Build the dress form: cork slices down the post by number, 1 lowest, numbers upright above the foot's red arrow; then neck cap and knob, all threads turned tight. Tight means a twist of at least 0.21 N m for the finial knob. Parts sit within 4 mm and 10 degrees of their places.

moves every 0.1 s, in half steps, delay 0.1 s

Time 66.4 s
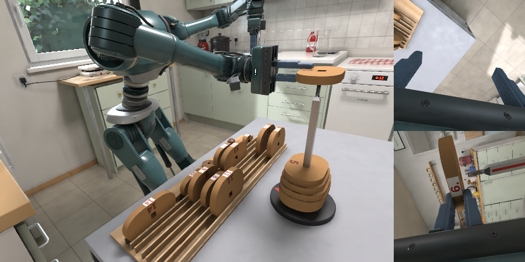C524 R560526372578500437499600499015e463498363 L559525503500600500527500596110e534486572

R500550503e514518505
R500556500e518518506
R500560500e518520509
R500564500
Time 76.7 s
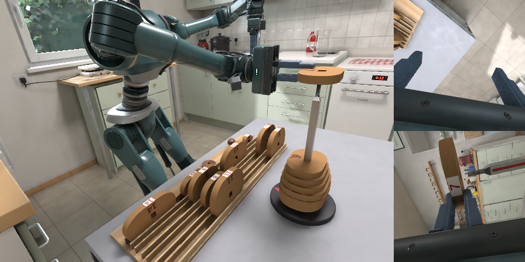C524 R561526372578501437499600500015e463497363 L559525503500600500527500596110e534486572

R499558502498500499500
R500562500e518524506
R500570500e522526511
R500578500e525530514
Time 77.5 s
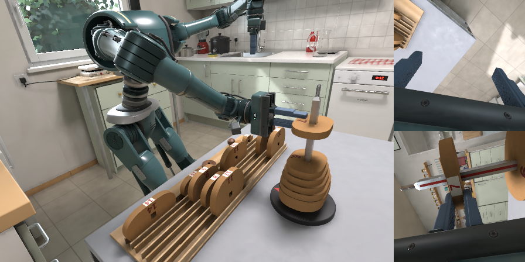C524 R560561372578499437500600499015e472513368 L559525503500600500527500596110e534487572

R500568500e520532520
R500546500500500500510
R500524500500500500509
hold
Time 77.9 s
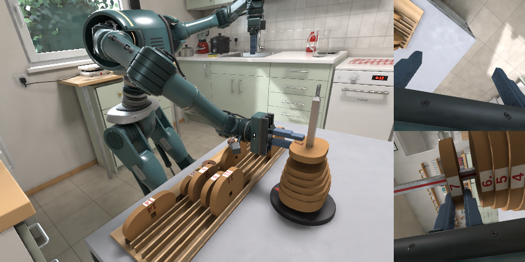C524 R560569372578500437500600499015e475518371 L559525503500600500527500596110e534486572

hold
hold
R500500500
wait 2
R482500514
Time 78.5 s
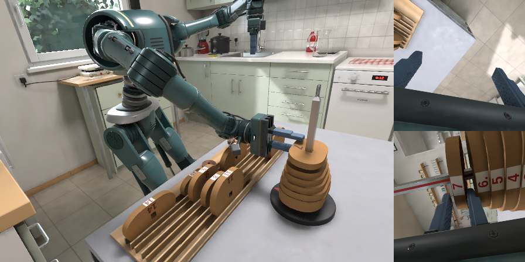C524 R560569372578500437499600499024e475518371 L559525503500600500527500596110e534486572

R464500525502500501500
R457504520509500512500
R461506506517502520500
R464508498522502527500
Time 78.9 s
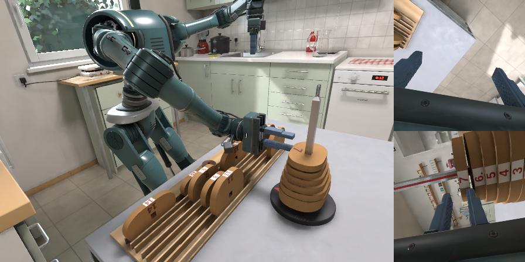C524 R554570375578507437494600503024e470516368 L559525503500600500527500596110e534486572

R464510495524500531500e460466473
R462510494524500531500e456462472
R460510493526500532500e455466476
R460512493526500532500e452468477
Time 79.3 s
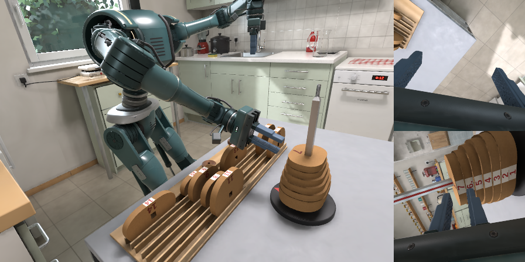C524 R546571374573534440473594521024e461509362 L559525503500600500527500596110e534486572

R461510496526500532500e456466479
R458510496524500531500
R458508496524500531500
R458508496526500532500
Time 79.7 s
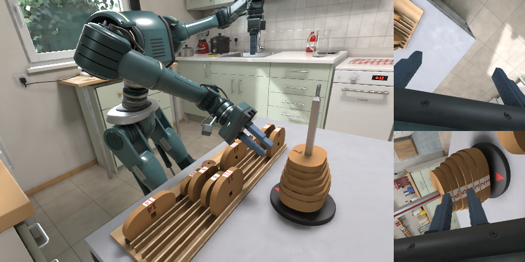C524 R537574373562559449454581537024e452503359 L559525503500600500527500596110e534487572

R460508497526500532500
R458508496526500532500
R457508498526502532500
R457506498526502532500
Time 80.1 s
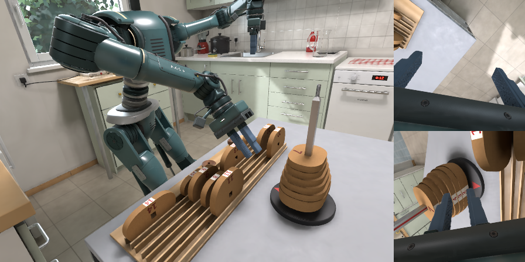C524 R529575372547580462438560550024e444500357 L559525503500600500527500596110e534487572

R457506498526500532500e475484496
R457506498526500532500e484486498
R454504498526500532500
R454504501526500532500
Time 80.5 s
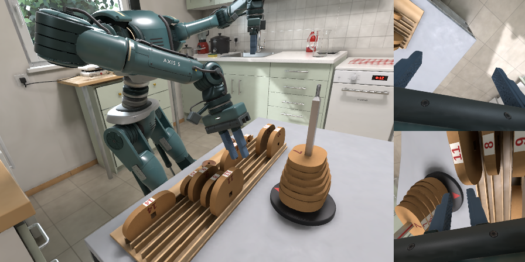C524 R520576372527594478427535559024e440497357 L559525503500600500527500596110e534486572

R457504500524500531500
R463502500522500527500
R468500499519500522500
R476500499512502517500
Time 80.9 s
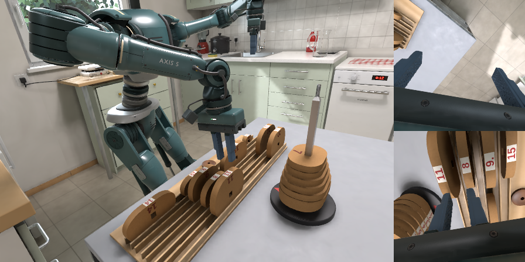C524 R511576372507600495423509563024e439497356 L559525503500600500527500596110e534486572

R484500498509502512500
R493500500
hold
hold
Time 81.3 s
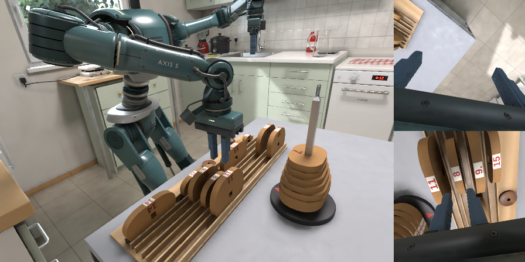C524 R508576372500600500423500564024e439498356 L559525503500600500527500596110e534486572

hold
R502520501
R503538502
R502552501
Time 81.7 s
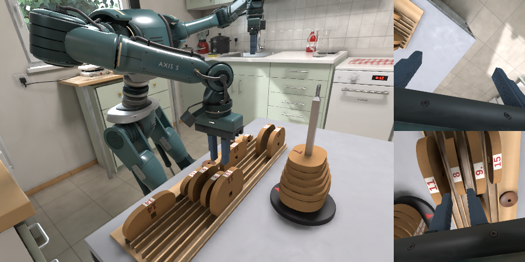C524 R509580372500600500423500564024e440498357 L559525503500600500527500596110e534486572

R500552500
R500548500
R500538500500500500500e518504503 Le499500502
R500522500
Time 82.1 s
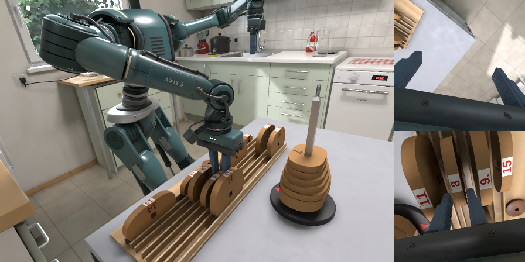C524 R509591372500600500423500564024e444501357 L559525503500600500527500596110e534486572

hold
R500500500
R500500500500500500476
hold
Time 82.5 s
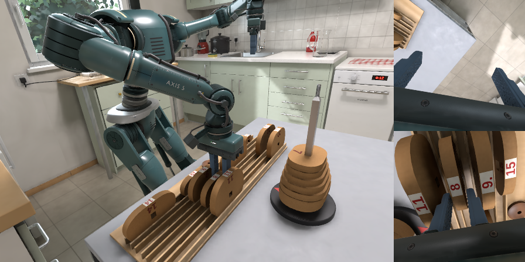C524 R509591372500600500423500564019e444500357 L559525503500600500527500596110e534486572

hold
hold
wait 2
R500478500
R500452500
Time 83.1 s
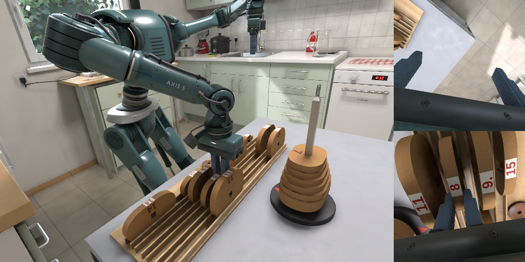C524 R509590372500600500423500564015e444500357 L559525503500600500527500596110e534486572

R500424500
R500408500
R500394500
R503394500498498499500
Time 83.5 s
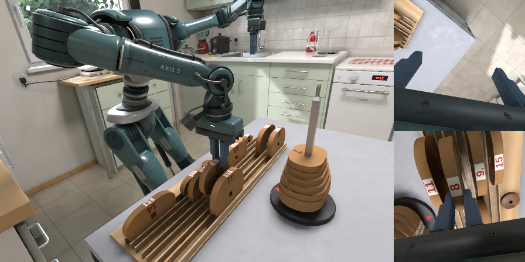C524 R509574372501600500423500564015e438497356 L559525503500600500527500596110e534486572

R514414501490498490500e489476502
R528438499483500480500e492482501
R537452500478500473500
R538458499476500472500
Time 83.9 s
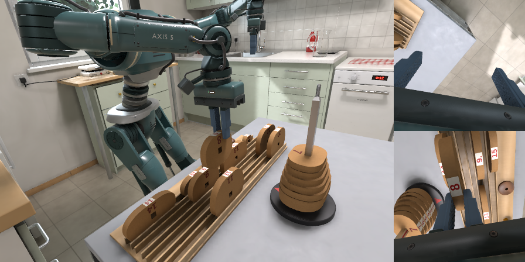C524 R513558372510599492423513563015e435493357 L559525503500600500527500596110e534486572

R541458498476500469500
R543456500476500469500
R542456501476500469500
R542456501476500469500
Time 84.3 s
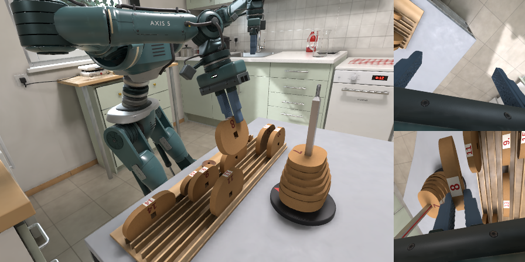C524 R521549372531592475429540558015e436492357 L559525503500600500527500596110e534486572

R540456500476498469500
R540454500476498469500
R540454500476500469500
R540454500476500469500
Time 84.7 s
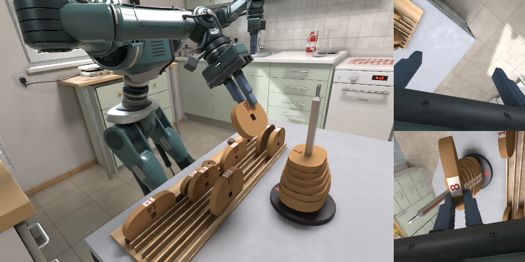C524 R530539372550577460440564548015e438491357 L559525503500600500527500596110e534486572

R539452502474500471500e522488504
R539452502474500471500e522484504
R539452502476500469500
R539454502476500469500
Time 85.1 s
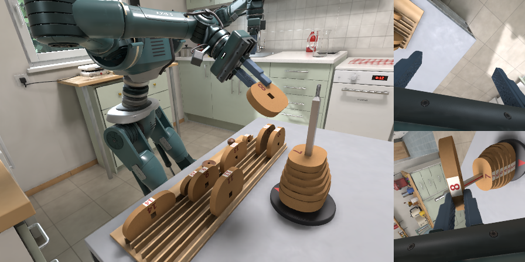C524 R539528372566553447458585533015e443489358 L559525503500600500527500596110e534486572

R538460503476500469500
R539466502476498469500
R546480499476500469500
R552492497476500469500
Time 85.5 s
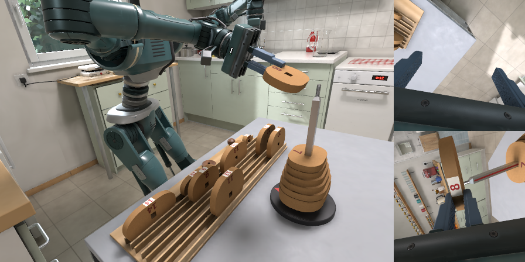C524 R547521372575528440478596517015e450490359 L559525503500600500527500596110e534486572

R557508498476500472500
R552516497479500474500
R542518497483500480500e548516516
R530514497488500486500e533510512
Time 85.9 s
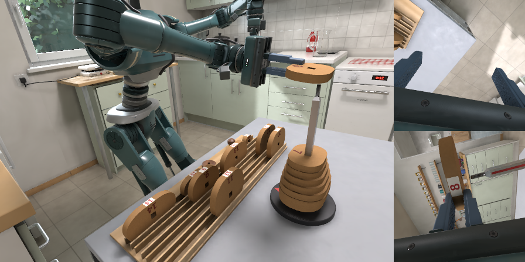C524 R558524372578505437496600502015e461494362 L559525503500600500527500596110e534486572

R516506499493500492500e520506507
hold
hold
hold
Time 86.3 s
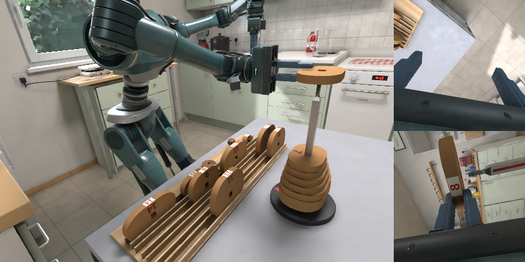C524 R560525372578500437499600499015e464494363 L559525503500600500527500596110e534486572

R500518503
R499538504
R500554503
R502560501
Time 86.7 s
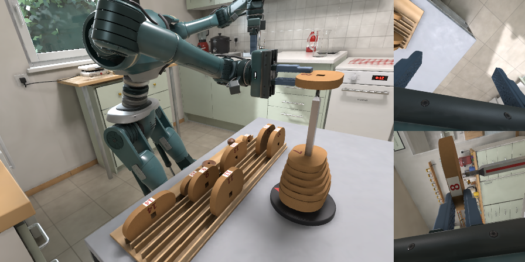C524 R560530372578500437499600499015e465498364 L559525503500600500527500596110e534486572

R500564500e520524510
R500570500e522526511 Le500504500
R500580500e522538514
R500588500e525544516
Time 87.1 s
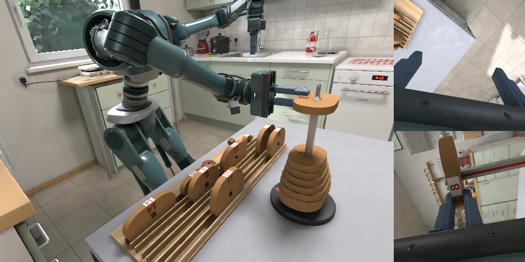C524 R560546372578500437499600499015e470504366 L559525503500600500527500596110e534486572

R500588500e515556514
R502580501e509558512
R500560500
R500544500500500500510
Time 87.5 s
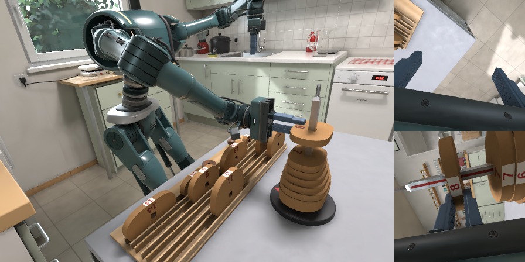C524 R560561372578500437499600499015e473515369 L559525503500600500527500596110e534487572

R500522500500500500509
hold
hold
R500500500
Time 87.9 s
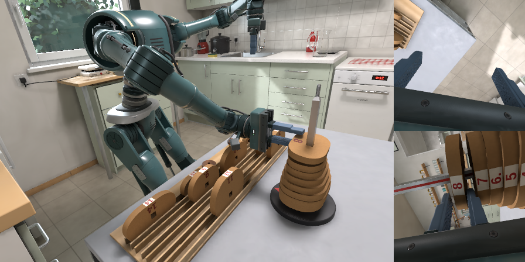C524 R560565372578500437499600499024e473517370 L559525503500600500527500596110e534486572

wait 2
R482500514
R462502527502500501500
R456506522510500510500
R458512509517500520500
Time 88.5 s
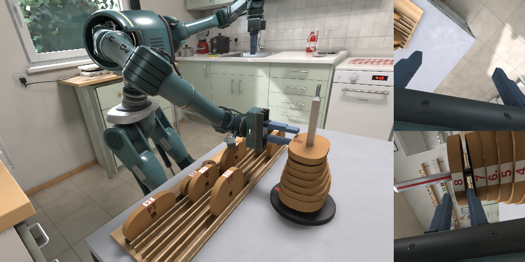C524 R555565376578501437498600500024e471516368 L559525503500600500527500596110e534486572

R458516499522500527500
R456516499524500531500e459468474
R456516499526500532500e458466476
R456518499526500532500e458468479
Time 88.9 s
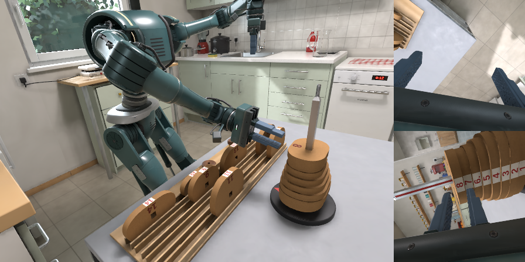C524 R545569376574530440476595519024e462510363 L559525503500600500527500596110e534486572

R456518499526500532500
R454518501524500531500
R454516501524500531500
R453516500526500532500
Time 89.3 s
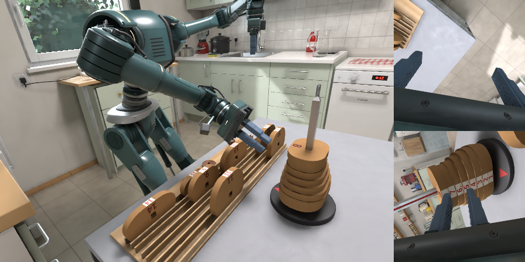C524 R537572376566553447458585533024e453505359 L559525503500600500527500596110e534486572

R453516500526500532500
R452516501526500532500
R450514503524502531500
R450514503524502531500
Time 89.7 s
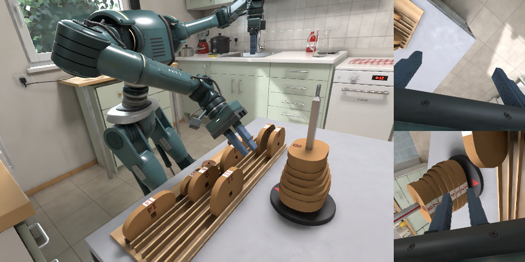C524 R527575376551575459441566547024e444502357 L559525503500600500527500596110e534486572

R450514503526500532500
R450514503526500532500
R450512503526500532500
R449512502526500532500
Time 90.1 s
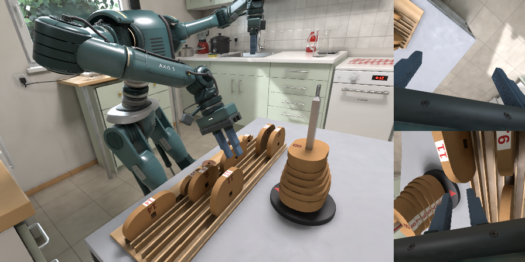C524 R517578377532591474429542557024e438501356 L559525503500600500527500596110e534486572

R449512502526500532500e484492501
R450510503524500531500
R456508505522500527500
R462508504519502524500
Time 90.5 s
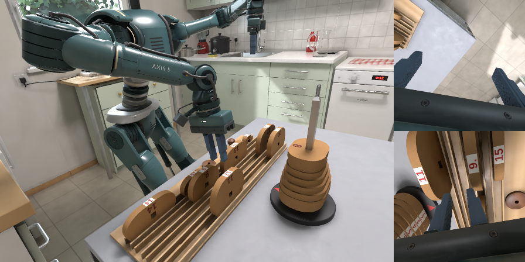C524 R506580377511599491423514562024e434500356 L559525503500600500527500596110e534486572

R473506502514502518500
R484502501507500510500
R492500501504500505500
hold
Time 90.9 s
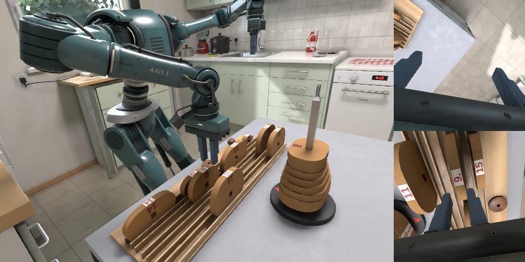C524 R501581378500600500423500563024e434500356 L559525503500600500527500596110e534486572

hold
R501518498
R502534501
R502540501
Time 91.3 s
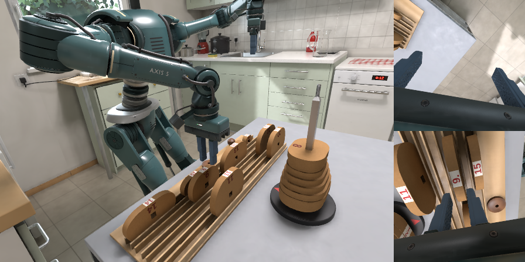C524 R501583378500600500423500564024e436501356 L559525503500600500527500596110e534486572

R500534500
R500522500
hold
hold
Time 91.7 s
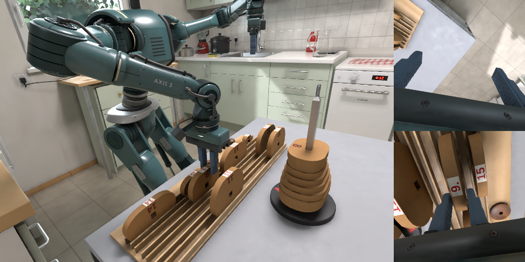C524 R501589378500600500423500564024e437502356 L559525503500600500527500596110e534486572

R500500500500500500476
hold
hold
hold
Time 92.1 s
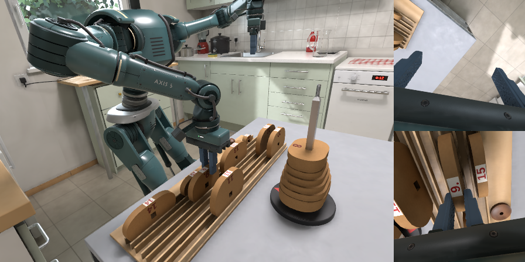C524 R501589378500600500423500564015e437502356 L559525503500600500527500596110e534486572

hold
hold
R500476500
R500450500
R501420498
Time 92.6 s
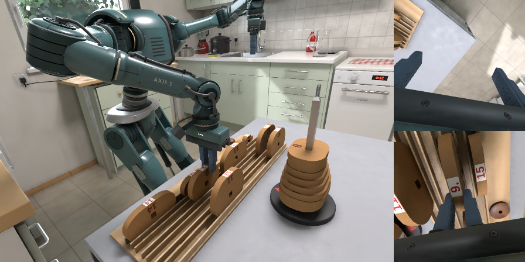C524 R501584378500600500423500564015e435501356 L559525503500600500527500596110e534486572

R503408500498500499500
R516416499490500490500
R526436499481498478500e486484502
R533446500476498472500
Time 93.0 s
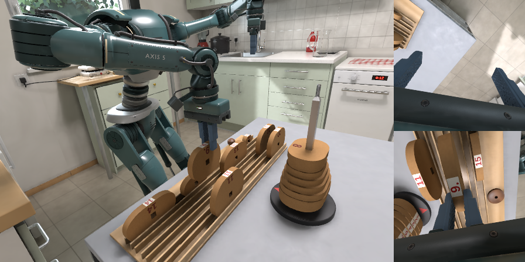C524 R504568378508599493423510563015e431498356 L559525503500600500527500596110e534486572

R537448500476500469500
R538450499476500469500
R538450499476500469500
R538448499476500469500
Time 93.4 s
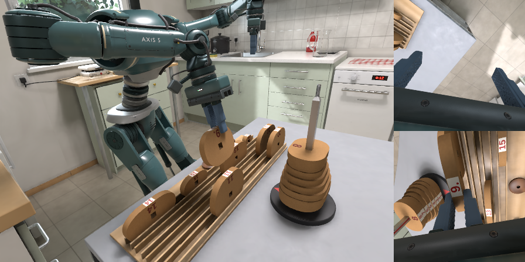C524 R512557378529593476428537559015e430497356 L559525503500600500527500596110e534486572

R538446499476500469500
R537446500476500469500
R537446500474500468500
R537446500473498470500
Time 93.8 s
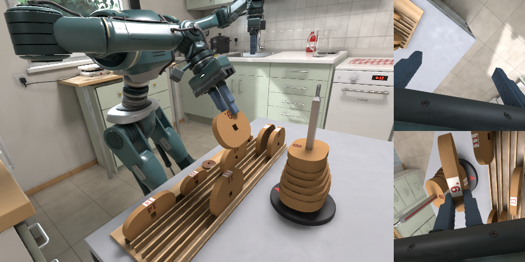C524 R520546378548578461439562550015e432495356 L559525503500600500527500596110e534486572

R534446501474500471500
R534444501476500469500
R534444501476500469500e525488504
R536444502476498469500e525486504
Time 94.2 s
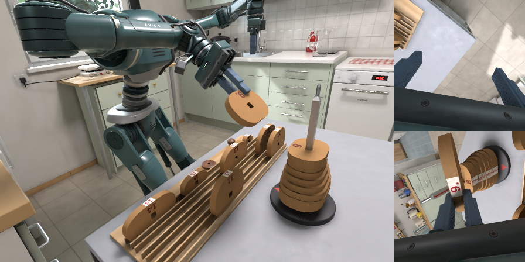C524 R527534378563558448455582536015e437494357 L559525503500600500527500596110e534486572

R536446502476500469500
R537452500476500469500
R542458497474500468500
R558468489476500469500
